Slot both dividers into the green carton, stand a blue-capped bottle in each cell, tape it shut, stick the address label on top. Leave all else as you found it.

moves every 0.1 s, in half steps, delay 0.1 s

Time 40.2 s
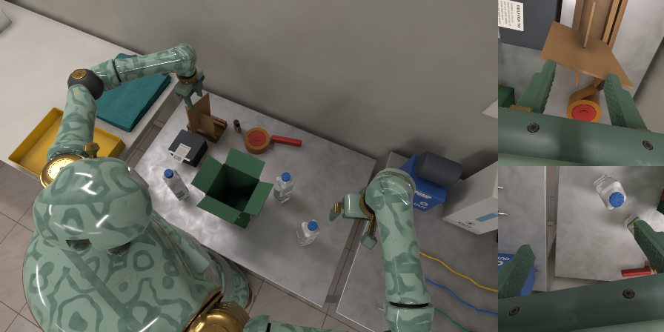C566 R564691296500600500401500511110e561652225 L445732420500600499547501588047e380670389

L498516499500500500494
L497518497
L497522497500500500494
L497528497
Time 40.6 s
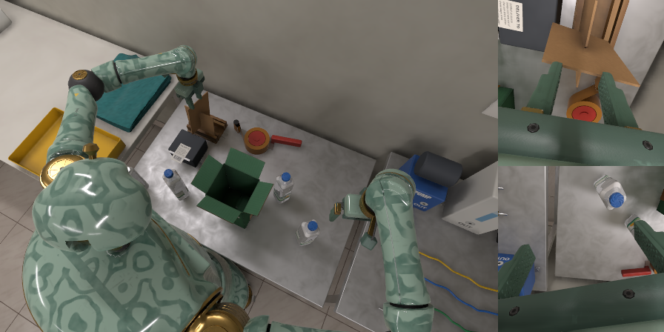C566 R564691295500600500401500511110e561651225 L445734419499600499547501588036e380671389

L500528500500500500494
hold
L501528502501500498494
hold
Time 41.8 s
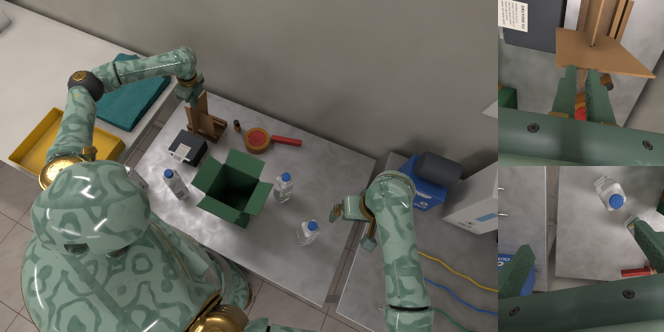C566 R564691294500600500401500511110e561652225 L444734418499600498547502588007e380671389

L501528512503500497512
L498524509
L497520505
L492518494
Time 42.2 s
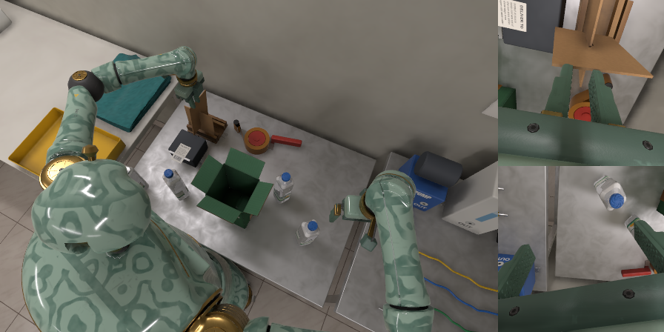C566 R565691295500600500401500511110e561652225 L445734418499600498547502588019e380671389

L489520491
L488522487
L487524485
L489524489
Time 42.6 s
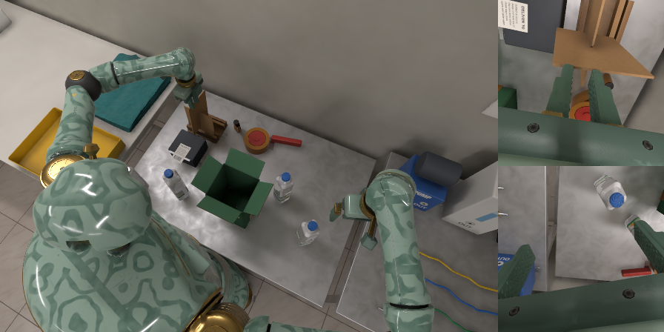C566 R565691295500600500401500511110e561651225 L444734417500600500547500588019e377671389

L492526494
hold
hold
L498506501
L505488503498500501505
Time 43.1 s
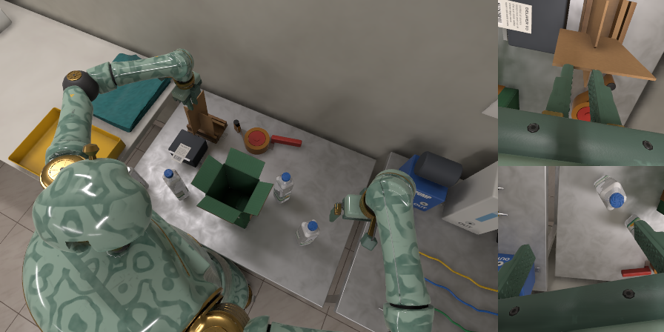C566 R565691295500600500401500511110e561652225 L443733416500600500547500588019e376671389

L530488510
L547500512
L537536506
L516566504
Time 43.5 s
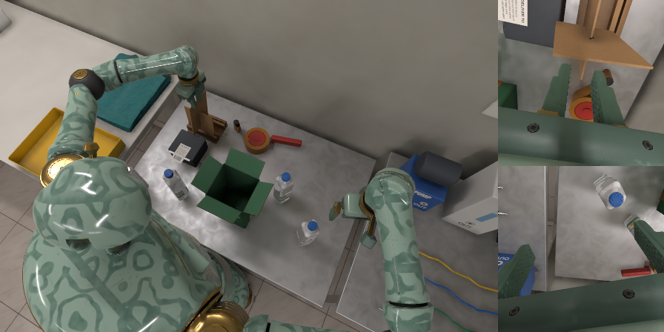C566 R565691295500600500401500511110e561651225 L449733418500600499547502588024e384672390

L501576502
L496572501
L498562499
L499550498
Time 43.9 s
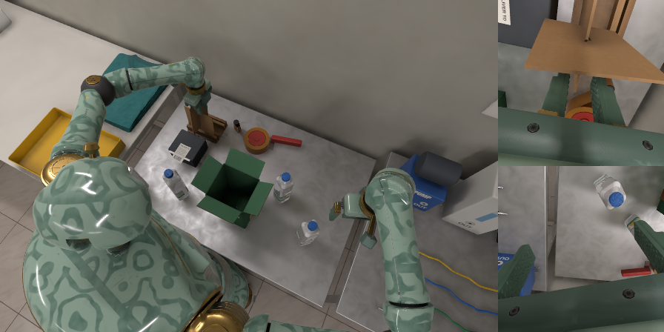C566 R564691296500600500401500511110e561651225 L450749418499600499547502588024e386679389

L500528500
hold
hold
L499498498502500499494
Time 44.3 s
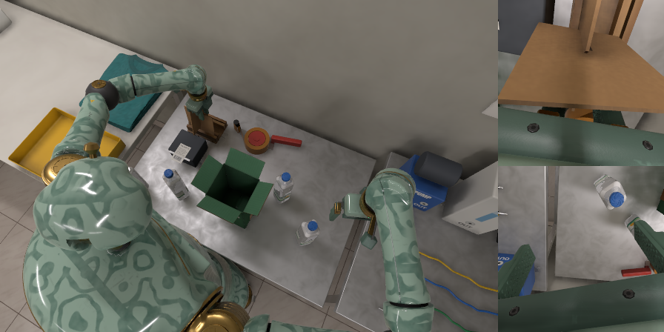C566 R564691296500600500401500511110e561651225 L450754418500600499547501588024e387681388

hold
L498500501500500500494
hold
L500500500500500500496
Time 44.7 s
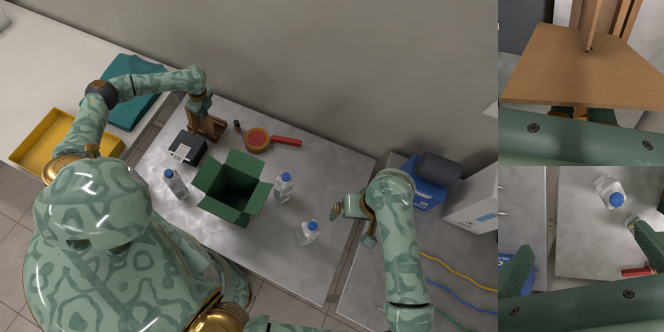C566 R565691296500600500401500511110e561651225 L450754418500600499547501588013e387681388

Le502492501
L499500498500500500497
hold
L501500502500500500497
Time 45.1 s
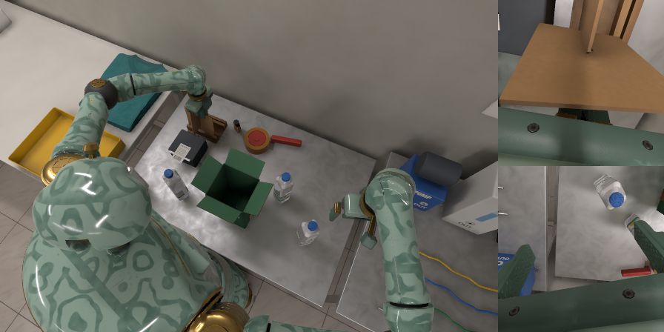C566 R564691295500600500401500511110e561651225 L450754418500600499547501588003e387680388

hold
hold
L501488502502502499504
L501476502
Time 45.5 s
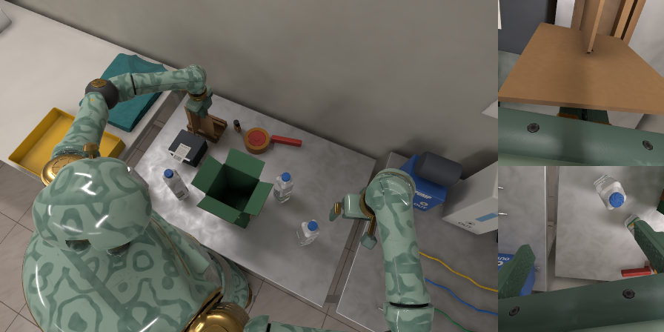C566 R564691295500600500401500511110e561651225 L450754418499600498546503589002e387680389

L501468502
L501466502
L501456502
L501446502
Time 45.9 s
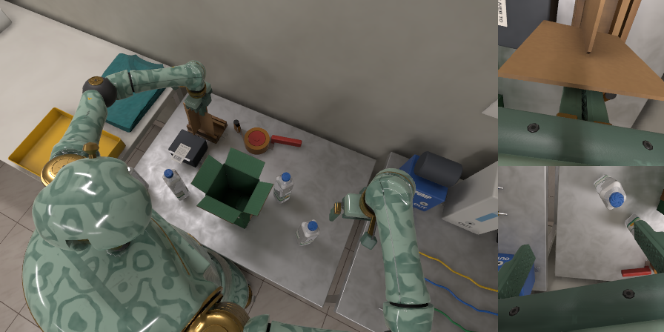C566 R564691295500600500401500511110e561651225 L450748418499600498546502589002e386676389

L500440500
L499438498502502499500
L499438498
L500444500
